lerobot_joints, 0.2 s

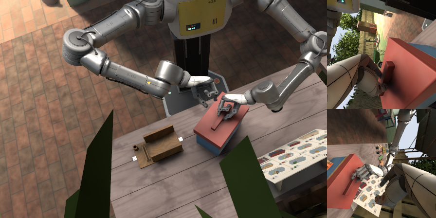R joints 102 76 -108 125 -59 10 97, 523 -82 379, 66 24 -71, -35 94 0, 17, tips 15 27 134, 16 74 135, 7 46 80, -11 44 71. L joints 51 46 -62 98 -65 47 61, 531 -18 212, 42 -57 -71, 78 63 -4, 6, tips 16 -35 134, 17 -66 135, 7 -48 68, -11 -47 60. Torso joints 811. Base. Camera 1016 -275 1405, -45 0 -90, 22 97 -11
{"right_j1.pos": 102.3, "right_j2.pos": 75.8, "right_j3.pos": -108.0, "right_j4.pos": 124.5, "right_j5.pos": -58.9, "right_j6.pos": 10.5, "right_j7.pos": 96.8, "right_grip.pos": 16, "right_thumb_x.pos": 14.7, "right_thumb_y.pos": 27.1, "right_thumb_z.pos": 134.5, "right_index_x.pos": 16.2, "right_index_y.pos": 74.2, "right_index_z.pos": 135.2, "right_middle_x.pos": 7.0, "right_middle_y.pos": 46.5, "right_middle_z.pos": 80.0, "right_ring_x.pos": -10.6, "right_ring_y.pos": 43.5, "right_ring_z.pos": 71.1, "left_j1.pos": 51.5, "left_j2.pos": 45.6, "left_j3.pos": -62.2, "left_j4.pos": 97.7, "left_j5.pos": -65.1, "left_j6.pos": 46.9, "left_j7.pos": 60.7, "left_grip.pos": 5, "left_thumb_x.pos": 16.0, "left_thumb_y.pos": -35.1, "left_thumb_z.pos": 133.7, "left_index_x.pos": 17.3, "left_index_y.pos": -65.6, "left_index_z.pos": 134.7, "left_middle_x.pos": 7.2, "left_middle_y.pos": -48.4, "left_middle_z.pos": 68.1, "left_ring_x.pos": -11.0, "left_ring_y.pos": -46.6, "left_ring_z.pos": 60.4, "t1.pos": 810.8, "forward.pos": 0.0, "left.pos": 0.0, "turn_left.pos": 0.0}

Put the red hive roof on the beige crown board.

{"right_j1.pos": 102.3, "right_j2.pos": 75.8, "right_j3.pos": -108.0, "right_j4.pos": 124.5, "right_j5.pos": -59.0, "right_j6.pos": 10.4, "right_j7.pos": 96.9, "right_grip.pos": 16, "right_thumb_x.pos": 14.5, "right_thumb_y.pos": 27.2, "right_thumb_z.pos": 134.5, "right_index_x.pos": 16.0, "right_index_y.pos": 73.8, "right_index_z.pos": 135.1, "right_middle_x.pos": 6.8, "right_middle_y.pos": 46.9, "right_middle_z.pos": 79.7, "right_ring_x.pos": -10.6, "right_ring_y.pos": 43.9, "right_ring_z.pos": 70.9, "left_j1.pos": 50.4, "left_j2.pos": 45.6, "left_j3.pos": -62.2, "left_j4.pos": 98.0, "left_j5.pos": -65.7, "left_j6.pos": 45.5, "left_j7.pos": 60.5, "left_grip.pos": 0, "left_thumb_x.pos": 18.3, "left_thumb_y.pos": -60.6, "left_thumb_z.pos": 123.8, "left_index_x.pos": 21.9, "left_index_y.pos": -40.9, "left_index_z.pos": 124.2, "left_middle_x.pos": 7.1, "left_middle_y.pos": -47.9, "left_middle_z.pos": 68.4, "left_ring_x.pos": -11.0, "left_ring_y.pos": -46.0, "left_ring_z.pos": 60.5, "t1.pos": 810.9, "forward.pos": 0.0, "left.pos": 0.1, "turn_left.pos": 0.0}
